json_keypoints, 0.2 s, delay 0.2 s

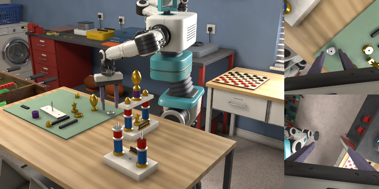R 138 -507 1093, 0 0 -100, 0 -100 0, 128. L 217 408 907, 0 0 -100, 75 66 0, 53. Base. Camera -508 1646 1506, 38 -85 -35, -92 -40 -1
{"right": {"points": [138.1, -506.5, 1213.0, 138.1, -432.5, 1093.0, 138.1, -580.5, 1093.0]}, "left": {"points": [216.8, 408.2, 1027.3, 244.3, 432.1, 907.3, 189.6, 384.1, 907.3]}, "base": [0.0, 0.0, 0.000]}

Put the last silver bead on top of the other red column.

{"right": {"points": [138.5, -506.3, 1212.9, 138.5, -432.3, 1092.9, 138.5, -580.3, 1092.9]}, "left": {"points": [215.8, 407.2, 1002.2, 243.3, 431.2, 882.2, 188.6, 383.3, 882.1]}}
